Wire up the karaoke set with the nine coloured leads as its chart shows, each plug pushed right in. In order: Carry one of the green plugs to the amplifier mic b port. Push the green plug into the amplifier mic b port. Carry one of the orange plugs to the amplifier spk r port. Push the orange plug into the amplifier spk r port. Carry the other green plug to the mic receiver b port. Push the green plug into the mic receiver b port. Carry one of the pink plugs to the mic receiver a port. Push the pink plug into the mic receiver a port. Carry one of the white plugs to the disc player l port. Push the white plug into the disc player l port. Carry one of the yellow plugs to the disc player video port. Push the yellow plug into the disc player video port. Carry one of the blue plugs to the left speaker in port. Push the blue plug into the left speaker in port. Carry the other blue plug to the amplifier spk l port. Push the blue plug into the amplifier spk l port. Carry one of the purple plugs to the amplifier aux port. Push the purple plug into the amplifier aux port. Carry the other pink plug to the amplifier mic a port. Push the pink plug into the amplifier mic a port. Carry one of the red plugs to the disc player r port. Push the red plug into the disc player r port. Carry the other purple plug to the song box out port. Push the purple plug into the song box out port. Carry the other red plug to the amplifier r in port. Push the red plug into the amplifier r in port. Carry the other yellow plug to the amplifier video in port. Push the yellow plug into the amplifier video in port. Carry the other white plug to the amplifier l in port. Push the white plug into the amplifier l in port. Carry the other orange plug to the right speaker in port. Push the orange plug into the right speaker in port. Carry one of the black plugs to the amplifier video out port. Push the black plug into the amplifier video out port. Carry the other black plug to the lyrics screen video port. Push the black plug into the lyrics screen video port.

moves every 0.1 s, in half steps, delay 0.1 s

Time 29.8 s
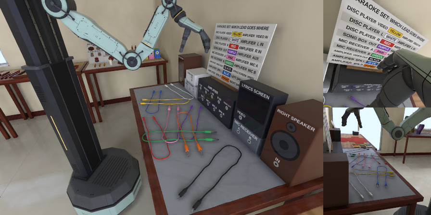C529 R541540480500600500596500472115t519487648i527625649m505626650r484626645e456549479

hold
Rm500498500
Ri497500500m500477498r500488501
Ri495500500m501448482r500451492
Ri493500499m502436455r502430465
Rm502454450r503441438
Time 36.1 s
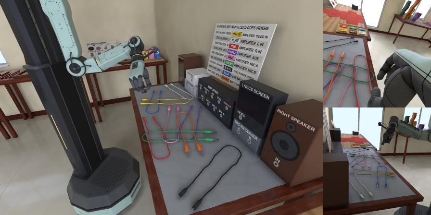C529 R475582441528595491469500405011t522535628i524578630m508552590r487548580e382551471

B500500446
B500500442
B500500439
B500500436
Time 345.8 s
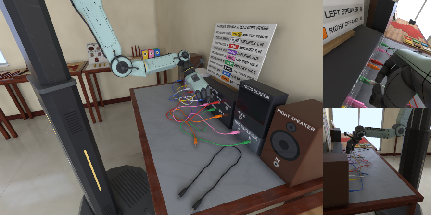C529 R556604454530595507523500403000t522543628i525567631m508554575r487552567e447547446

R507500502
R507498502
R507498502
R508500504
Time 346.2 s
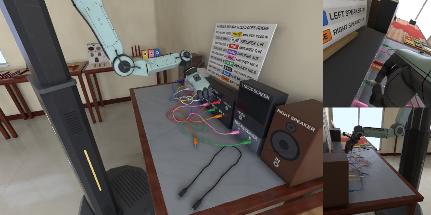C529 R558604454530595507523500403000t522543628i525567631m508554575r487552567e449546447

R510500503t502511495i502488494
R510500503t502513493i502487492
R508500504t502515492i503485491
Rt503517491i504483490
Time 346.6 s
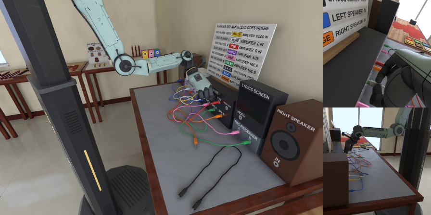C529 R559604454530595507523500403000t522543628i525567631m508554575r487552567e451546447

Rt503519489i504482488
Ri504481487
R500500500
hold
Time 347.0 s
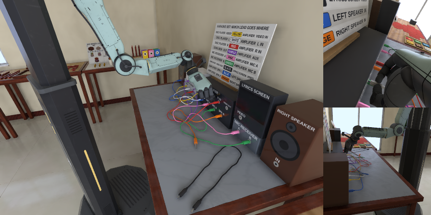C529 R559604454530595507523500403000t522544628i525566631m508554575r487552567e451546447

hold
hold
Rt503517491i503483490
Rt501507496i501493496
Rt500499500i500499500
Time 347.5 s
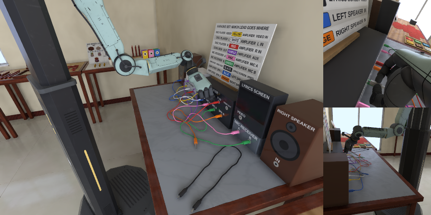C529 R559604454531595507523500403000t522544628i525566631m508554575r487552567e451546447

Ri500501500
Rt500499500
Ri500501500
Rt500498500i500502500
Rt500494500i499507499m500499503r500499502
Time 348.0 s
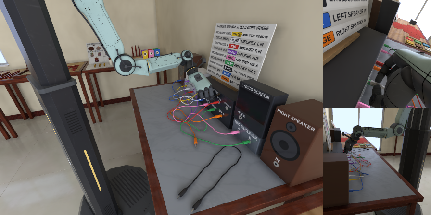C529 R559604454531595507523500403001t522541629i525568631m508554575r487552567e451546447

Rt501493500i499509499m500498508r500498506
Rt500496500i499505499m500498509r500499506
R500500500t500501500m500499509r500499507
Ri500499500m499500506r500499506
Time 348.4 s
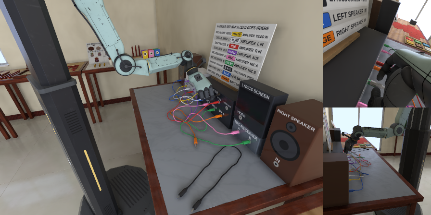C529 R559604454531595507523500403010t522535628i524576630m508552584r487550573e451546447

Rr500499505
R495502498499504498500m500500502r500499503
R486504496501508496500
R482504496501510496500r500500501
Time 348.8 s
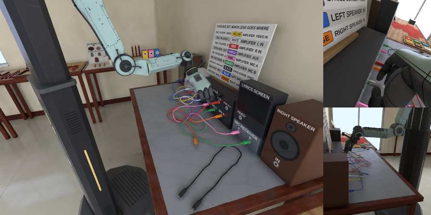C529 R558604454532595506521500402007t522537628i524576630m508552589r487548579e450546447

R479504495501512496500r500500501
R486504496501508496500
hold
R500500500
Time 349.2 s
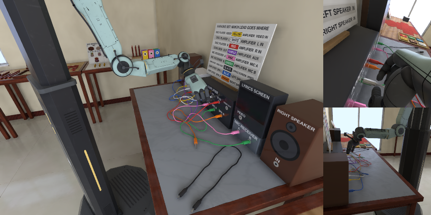C529 R555605453535593505515500401007t522538628i524576630m508552589r487548580e447547447

hold
Ri500499500
Rt500503500i500496500
Rt500504500i500495500
Ri500495500
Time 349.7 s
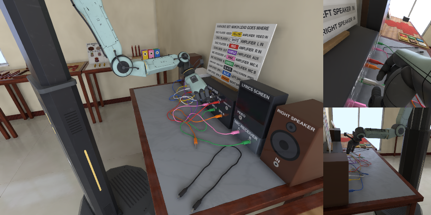C529 R555605453535593505515500401006t522538628i524574630m508552589r487548580e447547447

Rt500503500i500495500
Ri500495500
Rt500503500i500495500
Rt500504500i500495500
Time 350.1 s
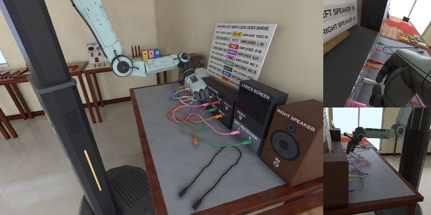C529 R555605453535593505515500401000t522542629i524569631m508552589r487548580e447547447

Rt500501499i500498499
Rt501507496i501493495m500500498r500500498
Rt502515492i503485491m500500496r500500496
Rt503518491i504483490
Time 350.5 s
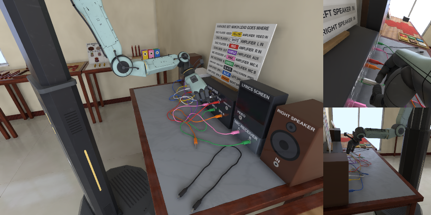C529 R555605453535593505515500401000t522544628i525565630m508552589r487548579e447547447

Rt502515493i503487493m500500496r500500496
R503498501t502510495i502491495m500500496r500500497
R505496502501502502500t502509496i502492496m500500496r500500497
R510496503t502510495i502491495m500500496r500501497
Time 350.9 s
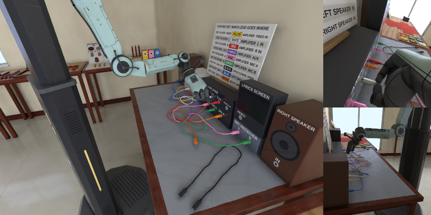C529 R555605453535593505515500401000t522545628i525564630m508552583r487548574e447547447

R515496505t502512494i501489494m500500496r500501497
R517496507t503514492i502487492m500500496r500501497
R518496509t504516491i503485491m500501497r500501497
R520496510t504518490i504483490
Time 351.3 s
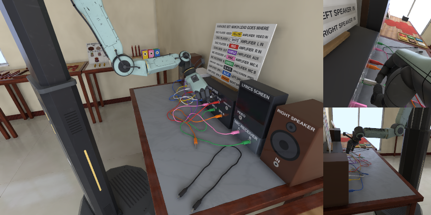C529 R556604453534594505513500401000t521545628i525564630m508552578r487550570e449546447

R520496510t504520489i504482489m500502499r500501498
R520494508i504482488m500501499r500502499
Ri504481488
R512498504
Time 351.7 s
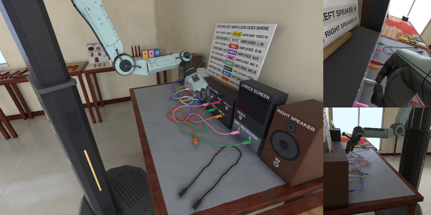C529 R557604454534594505513500401000t520546628i525564630m508554576r487551568e451546448

R503502501
R500502500
hold
hold
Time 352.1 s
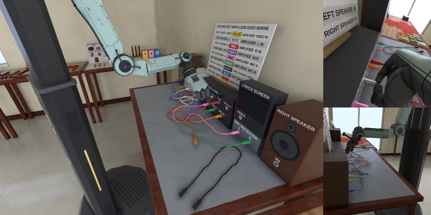C529 R557605454535594505513500401000t521546628i525564630m508554576r487552568e449546447

Rt504518489i503483489m500500501r500499500
Rt503509494i502493494m500499505r500498504
Rt502497499i499506499m500499510r500499506
Rt501490502i498513501m499501509r500498510
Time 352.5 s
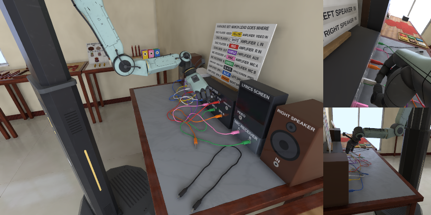C529 R557605454535594505514500401000t521545628i526564630m508554576r487552568e450546447

Rt501488503i497514502m499500508r500498508
Rt500489502i498510501m500499505
R499500498t500497499i499503500m500500502
Ri500499500m500500501r500500501
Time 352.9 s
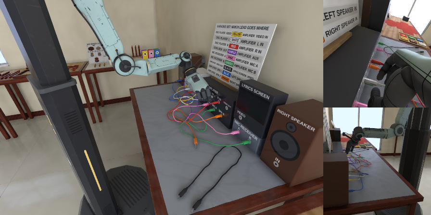C529 R557605454535594505514500401013t522534630i523579631m508553588r487548579e450546448

R490496497t500502499
R474488492i500499500
R452482483500504500500
R432480471500510500500
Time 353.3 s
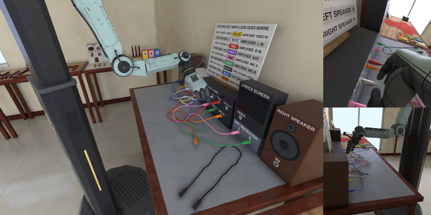C529 R554603453534594505514500401012t522535629i523578631m508553589r487548580e447547446

R422484458500518500500
R417498444499530503500
R418508435499540503500
R421512432499542503500
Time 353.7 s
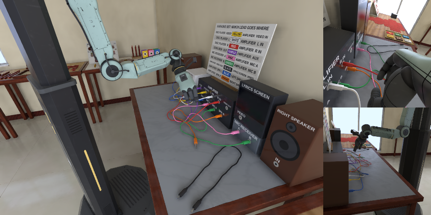C529 R537600444535594500500500400012t522535629i523578631m508553589r487548580e435550441

R424514434499542503500
R427512437501540502500
R434510445501536502500
R444510454499532504500
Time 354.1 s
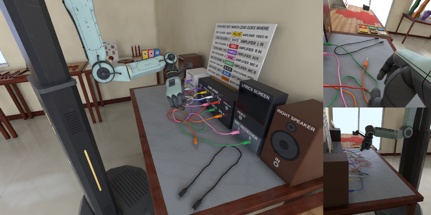C529 R520603429532594490469501405012t522535629i523578631m508553589r487548580e426550437

R454508461499526503500
R466506470499520503500
R476504479499514503500
R488502489
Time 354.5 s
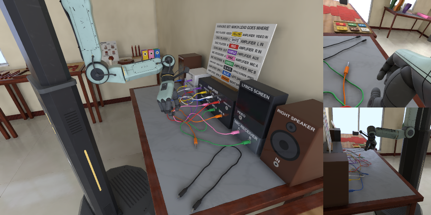C529 R510604420529595484451500413012t522535629i523578631m508553589r487548580e422551436

hold
hold
hold
B505500496
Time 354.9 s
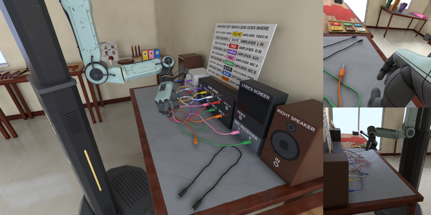C529 R508605418528595483448500414012t522535629i523578631m508553589r487548580e421551436

B517500488
B530499479
B541499473
B548499469
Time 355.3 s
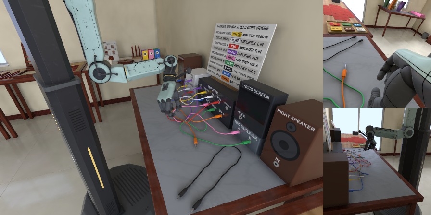C529 R512604418527595482445500417012t522535629i523578631m508553589r487548580e427551440

B551499465
R499500498 B549499465
B544499468
B535499474
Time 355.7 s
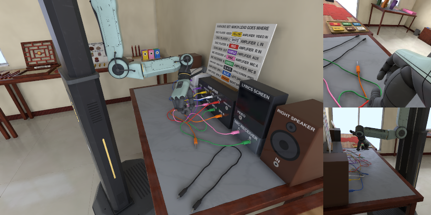C529 R529605423525595479436500423012t522535629i523578631m508553589r487548580e445551452

B523500483
R497498499 B510500493
hold
hold
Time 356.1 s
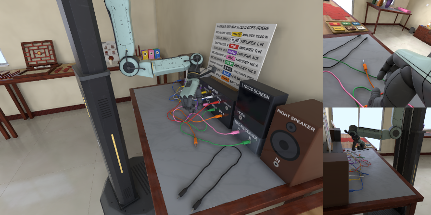C529 R537605424523595478432499426012t522535629i523578631m508553589r487548580e455551458

hold
hold
hold
hold
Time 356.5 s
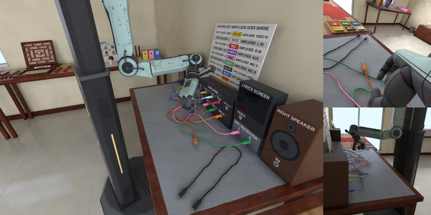C529 R536605423524595478432500426012t522535629i523578631m508553589r487548580e455551458

hold
R493500486500512500500
R489502470502524499500
R488512453503532497500
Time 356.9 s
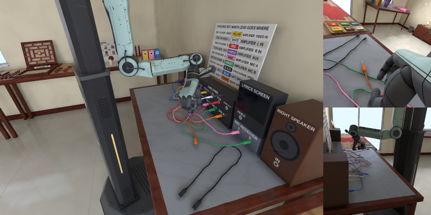C529 R536605422523595477429500429012t522535629i523578631m508553589r487548580e456551458

R484524438502532495500
R487542426502512489500
R489554427502496482500
R488536449500512489500
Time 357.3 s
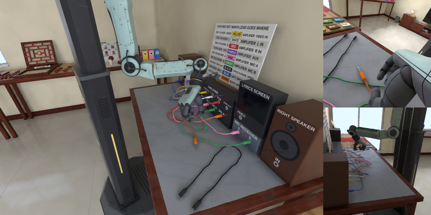C529 R533611408523594476418506443012t522535629i523578631m508553589r487548580e458551458

R491510474499534503500
R497496492499544509500
R501494502500544513500
R498500507503538514500
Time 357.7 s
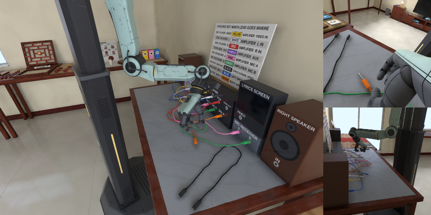C529 R531615401520594472408508461012t522535629i523578631m508553589r487548580e464550456

R496508508504532511500
R498518505503522508500
R499524504503512503500
R501518502
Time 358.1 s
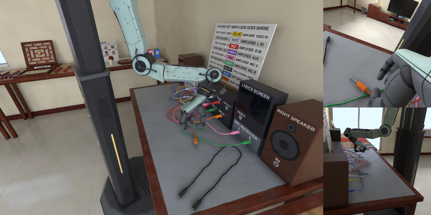C529 R530616402506595470401501483012t522535629i523578631m508553589r487548580e476549452

hold
R500500500500500500500
hold
hold
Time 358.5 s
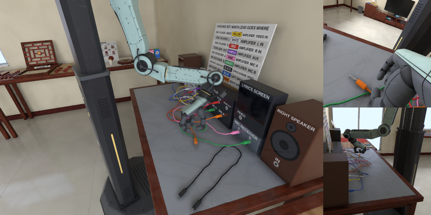C529 R530619402504596471401500486012t522535629i523578631m508553589r487548580e477548452

R501502485
R502506470
R504510463
R503514461
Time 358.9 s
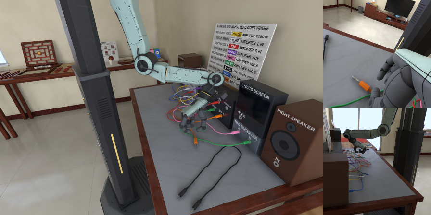C529 R530620399504596471401500487012t522535629i523578631m508553589r487548580e478548451

R505520465
R504524475
R502522487
R500520494
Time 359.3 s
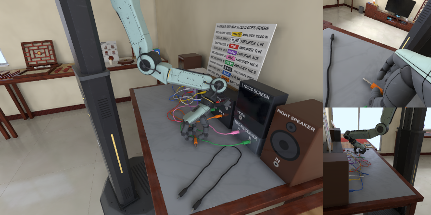C529 R531624391504596471401500487012t522535629i523578631m508553589r487548580e482547447

R499518498
R500512500
R500506506
R502502512
